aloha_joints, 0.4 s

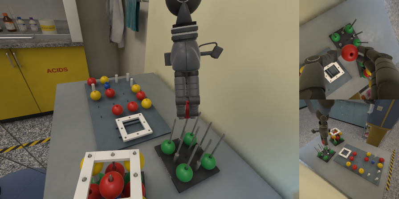R joints 126 29 -134 95 -73 14 -92, 857 -321 230, 12 -27 -96, -52 -84 17, 42, tips 0 -33 176, 15 31 178, -15 32 178. Torso joints 689. Base. Camera 628 -567 471, 34 74 -59, 93 -35 9
[2.202, 0.498, -2.341, 1.662, -1.272, 0.251, -1.606, 0.27, 0.000, -0.033, 0.176, 0.015, 0.031, 0.178, -0.015, 0.032, 0.178, 0.689, 0.000, 0.000, 0.000]

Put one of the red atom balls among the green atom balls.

[2.195, 0.503, -2.384, 1.583, -1.240, 0.249, -1.694, 0.18, 0.000, -0.025, 0.174, 0.015, 0.025, 0.176, -0.015, 0.023, 0.176, 0.689, 0.000, 0.000, 0.000]
